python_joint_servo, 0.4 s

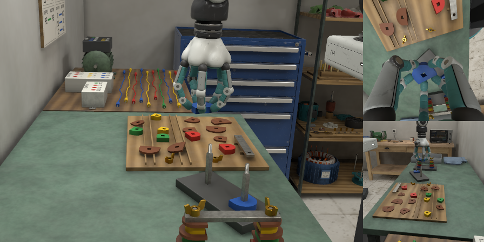R joints -17 27 112 -3 41 -92, 531 133 190, 0 -3 -100, -35 94 -3, 40, tips 0 -30 146, 29 -10 146, 14 23 145, -14 22 146, -30 -10 146. Torso joints 763. Base. Camera 671 1071 451, -9 -95 -31, -100 9 4
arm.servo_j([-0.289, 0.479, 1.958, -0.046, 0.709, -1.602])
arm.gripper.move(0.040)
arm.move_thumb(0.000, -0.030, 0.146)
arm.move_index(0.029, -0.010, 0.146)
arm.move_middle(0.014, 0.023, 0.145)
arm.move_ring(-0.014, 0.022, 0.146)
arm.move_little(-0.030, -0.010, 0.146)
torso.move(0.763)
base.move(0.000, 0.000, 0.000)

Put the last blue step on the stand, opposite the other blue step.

arm.servo_j([-0.407, 0.500, 1.922, -0.036, 0.726, -1.669])
arm.gripper.move(0.024)
arm.move_thumb(0.000, -0.021, 0.142)
arm.move_index(0.014, -0.003, 0.140)
arm.move_middle(0.017, 0.009, 0.141)
arm.move_ring(-0.016, 0.008, 0.141)
arm.move_little(-0.015, -0.003, 0.139)
